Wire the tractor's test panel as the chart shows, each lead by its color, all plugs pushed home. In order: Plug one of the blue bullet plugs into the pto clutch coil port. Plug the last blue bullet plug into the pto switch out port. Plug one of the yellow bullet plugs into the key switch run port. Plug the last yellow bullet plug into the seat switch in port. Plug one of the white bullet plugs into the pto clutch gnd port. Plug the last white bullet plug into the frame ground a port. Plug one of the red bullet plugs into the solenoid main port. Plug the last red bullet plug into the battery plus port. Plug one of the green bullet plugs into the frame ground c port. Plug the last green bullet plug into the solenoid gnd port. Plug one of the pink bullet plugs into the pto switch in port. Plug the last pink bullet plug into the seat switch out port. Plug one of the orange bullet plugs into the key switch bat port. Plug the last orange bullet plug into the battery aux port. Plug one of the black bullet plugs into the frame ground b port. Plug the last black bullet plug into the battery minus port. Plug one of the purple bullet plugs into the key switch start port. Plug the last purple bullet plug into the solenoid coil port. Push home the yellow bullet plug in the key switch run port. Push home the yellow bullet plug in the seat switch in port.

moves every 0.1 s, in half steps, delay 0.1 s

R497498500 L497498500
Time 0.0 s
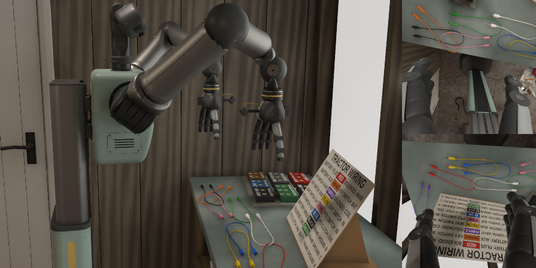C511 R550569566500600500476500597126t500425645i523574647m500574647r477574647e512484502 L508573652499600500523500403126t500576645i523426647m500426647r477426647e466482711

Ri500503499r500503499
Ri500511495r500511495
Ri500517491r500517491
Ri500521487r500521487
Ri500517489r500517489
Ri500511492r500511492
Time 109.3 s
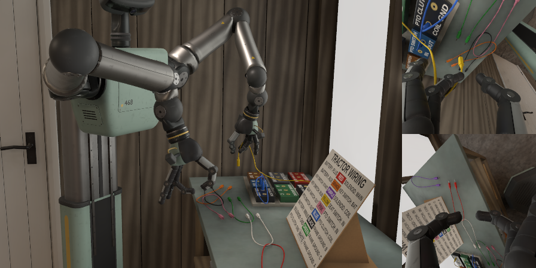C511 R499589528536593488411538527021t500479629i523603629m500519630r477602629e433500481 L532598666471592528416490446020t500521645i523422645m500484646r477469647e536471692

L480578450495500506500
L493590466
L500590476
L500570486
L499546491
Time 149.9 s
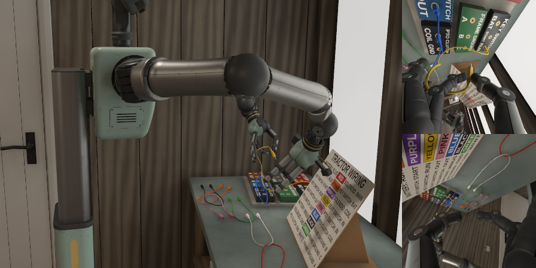C511 R572590578483576562421527445022t500479629i523602629m500519631r477602629e523511490 L570600696540580455590473533005t500512644i523422645m500490646r477423645e467522736

L485500569493446529500
L484500572493446529500
L484498572494446526500
L483500573494444523500
L481500574495444521500
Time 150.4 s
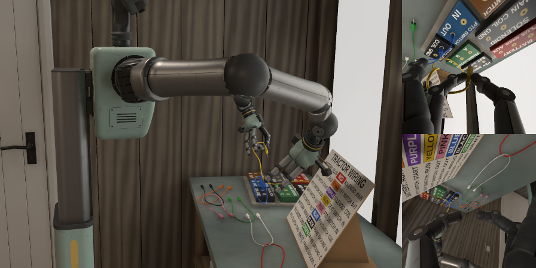C511 R572590578483576562421527445022t500479629i523602629m500519631r477602629e523511490 L567601715539587469568495573005t500512644i523422645m500490646r477423645e464522737

L480502577494446519500
L480502580494446516500
L481508581496448515500
L482520583496450512500
L484544572497454509500
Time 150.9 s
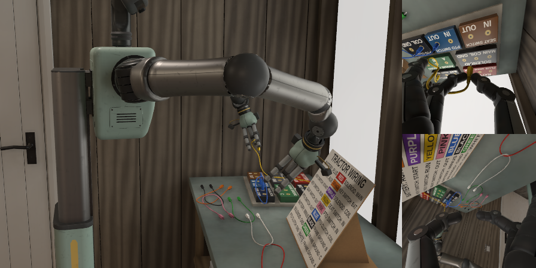C511 R572590578483576562421527445022t500479629i523602629m500519631r477602629e523511490 L562605739538591485521507598005t500512644i523422645m500490646r477423645e462523738

L489578547497464507500
L493590522499478506500e520536484
L496574508501490502500e518528487
L497546500
L496520498
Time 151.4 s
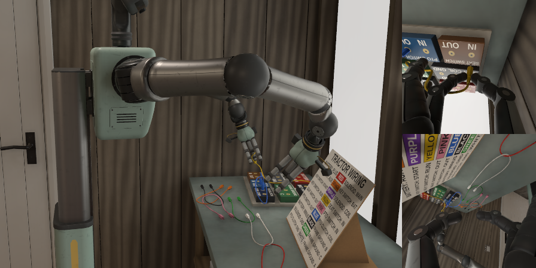C511 R572590578483576562421527445022t500479629i523602629m500519631r477602629e523512490 L561623744536593490506509599005t500512644i523422645m500490646r477423645e465530736

hold
L496496498500500500500
hold
L499498498
L500502497
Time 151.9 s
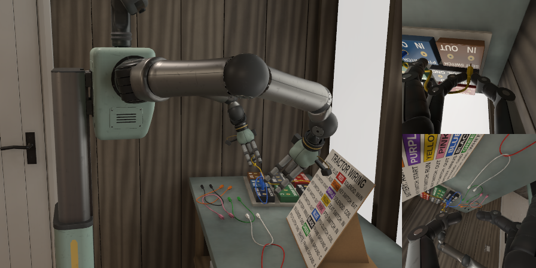C511 R572590578483576562421527445022t500479629i523602629m500519631r477602629e523512490 L561623744537593490506509599005t500512644i523422645m500490646r477423645e465531736

L500506497500500503500
L503510498499500506500
L508516497501500509500
L507518495501500509500
L502512496
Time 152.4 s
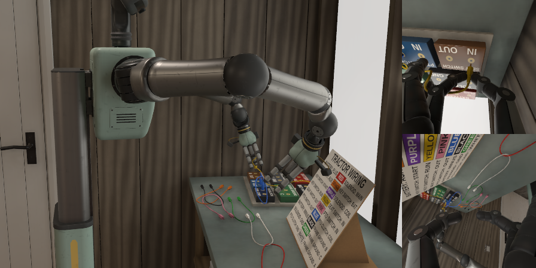C511 R572590578483576562421527445022t500479629i523602629m500519631r477602629e523512490 L563627743531594490506509599005t500512644i523422645m500490646r477423645e472532732

L497510500
L497508500
L497508500
L497508500
L497506500
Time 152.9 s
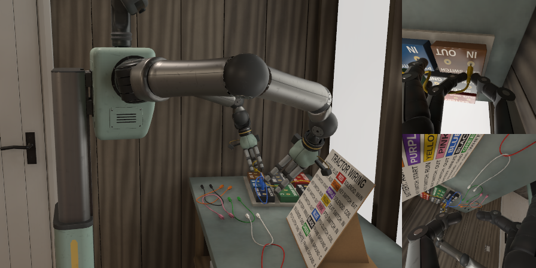C511 R572590578483576562421528445022t500479629i523602629m500519631r477602629e523512490 L563630744531595490506509599004t500512644i523422645m500490646r477423645e473533731

hold
hold
L494510499499500496500
L494516499498500490500
L493520500
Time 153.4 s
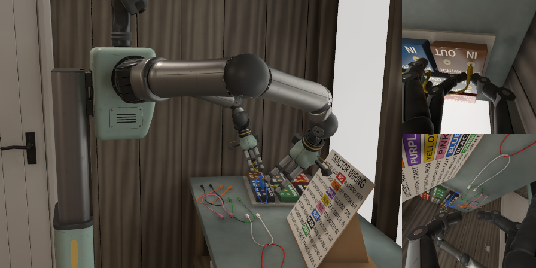C511 R572590578483576562421528445022t500479629i523602629m500519631r477602629e523512490 L563631743534593489506509599004t500512643i523422645m500490646r477423645e470535732

L496520501
L499522498500500500500
L496524498
hold
hold
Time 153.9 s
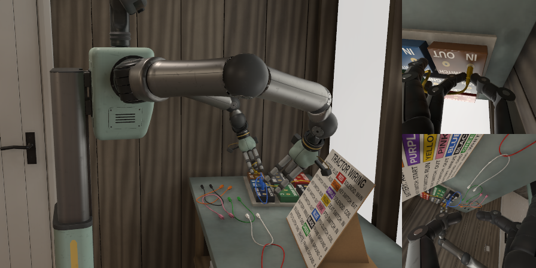C511 R572590577483576562421528445022t500479629i523602629m500519631r477602629e523512491 L563632744536593489506509599004t500511643i523422645m500489646r477423645e470536732

L496514498
L494508499
hold
L496508498
hold
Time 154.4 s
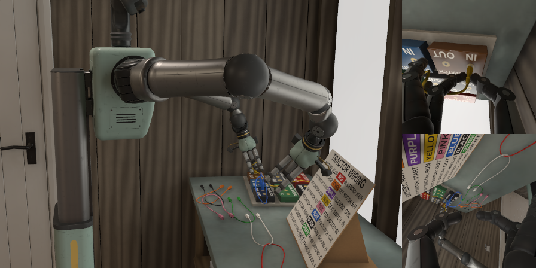C511 R572590578483576562421528445022t500479629i523602629m500519631r477602629e523512491 L563632744536593489506509599004t500511643i523422645m500489646r477423645e470535733

hold
Lt500476487m500539474r500499500
Lt500483492i500494497m500530482r500493497
Lt500497499i500487493m500511495r500486492
Lt500506502i500482489m500496500r500483490
Lt500508502i500485491m500494500r500486491
Lt500508502i500490493m500493501r500489493
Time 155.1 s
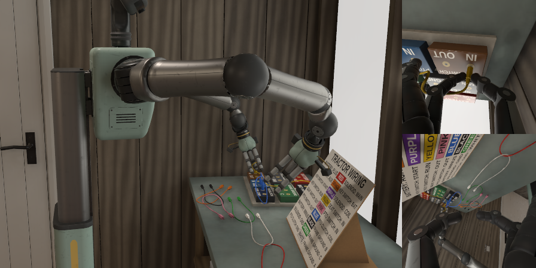C511 R572590578483576562421528445022t500479629i523602629m500519631r477602629e523512490 L562633743535593489506510599009t500514644i523408637m500487646r477408637e470536732

Li500493495m500495501r500492493
Lt500502500i500494495m500499500r500494495
hold
Lt500499500i500498498m500501500
Lt500499500
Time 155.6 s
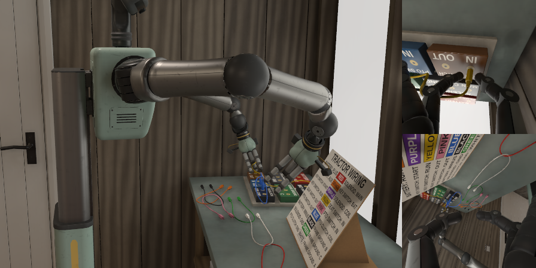C511 R572590578483576562421528445022t500479629i523602629m500519631r477602629e522512490 L562633743535593489506510599019t500519645i523398629m500483646r477397629e470536732

hold
hold
L496490498502500499500
L496484498500500497500
L496486498500500497500
